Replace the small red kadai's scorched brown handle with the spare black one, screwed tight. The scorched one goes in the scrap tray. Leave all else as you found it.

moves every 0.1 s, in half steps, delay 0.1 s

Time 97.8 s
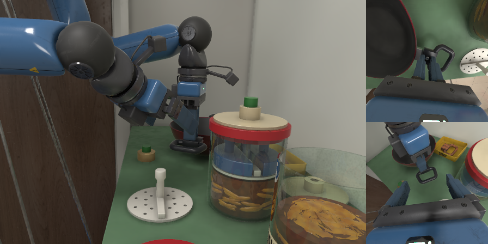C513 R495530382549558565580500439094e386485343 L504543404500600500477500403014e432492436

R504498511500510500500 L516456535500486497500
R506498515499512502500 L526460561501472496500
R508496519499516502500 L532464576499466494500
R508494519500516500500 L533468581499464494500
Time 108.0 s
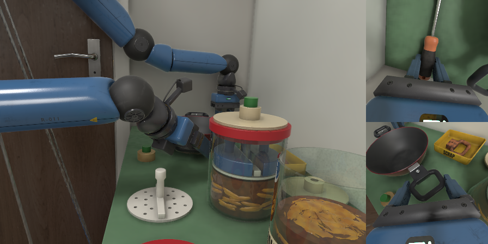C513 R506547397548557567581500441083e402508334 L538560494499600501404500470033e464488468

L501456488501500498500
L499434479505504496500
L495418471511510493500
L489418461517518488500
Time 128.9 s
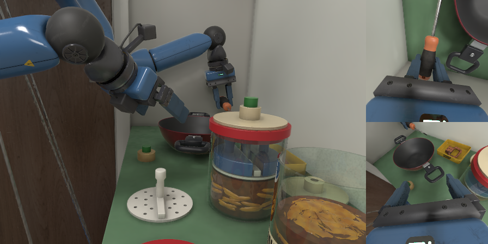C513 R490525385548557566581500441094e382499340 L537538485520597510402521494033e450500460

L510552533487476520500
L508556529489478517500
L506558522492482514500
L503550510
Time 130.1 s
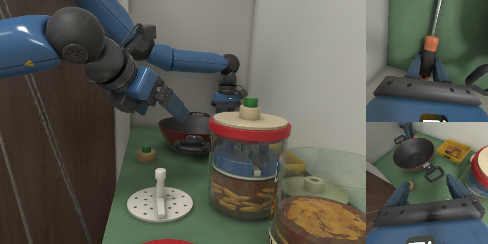C513 R490525385548557566581500441094e382499340 L539560494500600502404500471033e464488468

hold
hold
hold
L500496500
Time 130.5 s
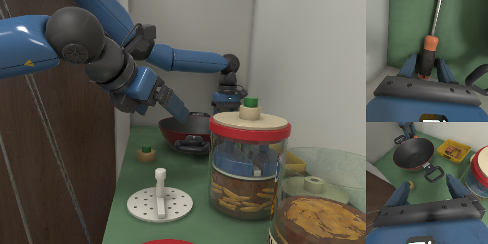C513 R490525385548557566581500441094e382499340 L539560493500600502404501471053e464488468

L500482497
L499464494
L497444488
L490428480501500498500
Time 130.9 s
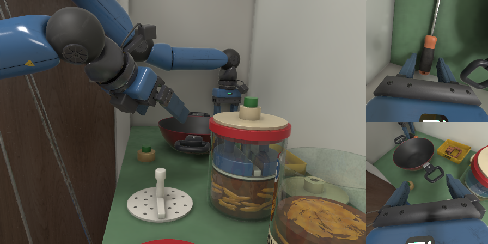C513 R490525385548557566581500441094e382499340 L539554493500600502404501471053e464488467

L482420468501500496500
L475422458502500494500
L473428456502500494500
L475436460501500496500
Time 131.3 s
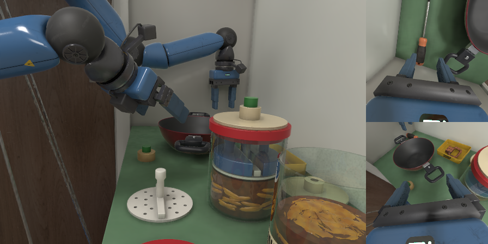C513 R490525385548557566581500441094e382499340 L534535484505600503405506471053e457496462

L482450468500500497500
L489468479
L495484491500500500500
hold
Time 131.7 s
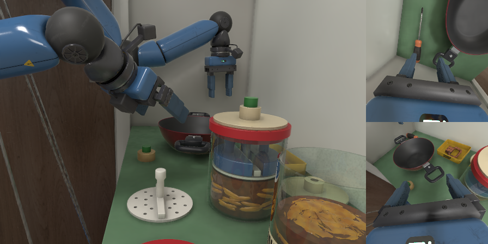C513 R490525385548557566581500441094e382499340 L532527479507600504405507471053e455497460

hold
hold
hold
hold
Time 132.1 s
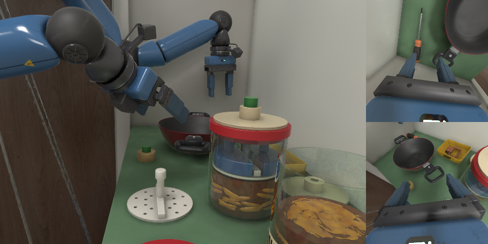C513 R490525385548557566581500441094e382499340 L531527479507600504405507471053e455497460

hold
hold
hold
hold
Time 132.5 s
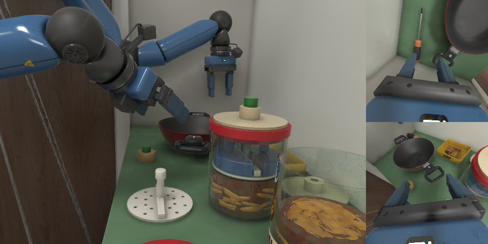C513 R490525385548557566581500441094e382499340 L531527479507600504405507471053e455497460

done
